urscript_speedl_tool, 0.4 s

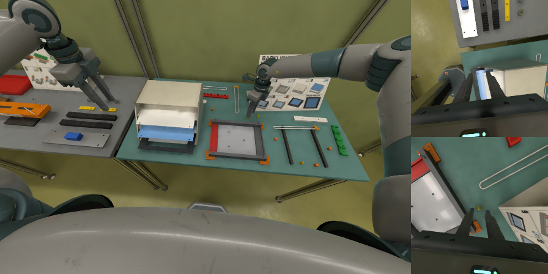R 258 584 536, 0 100 -1, 66 0 75, 34. L -374 370 391, 0 100 0, 10 0 100, 40. Base. Head 6 57. Camera 636, 0 84 54, 100 0 0

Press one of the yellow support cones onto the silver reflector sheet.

speedl(in_tool([0.007, -0.001, 0.079, 0.01, 0.02, -0.02]), a=5) # right
rq_move(187) # right
speedl(in_tool([0.000, 0.000, 0.000, 0.00, 0.00, 0.00]), a=5) # left
rq_move(176) # left
set_base([0.000, 0.000, 0.000])
set_head([0.00, 0.00])
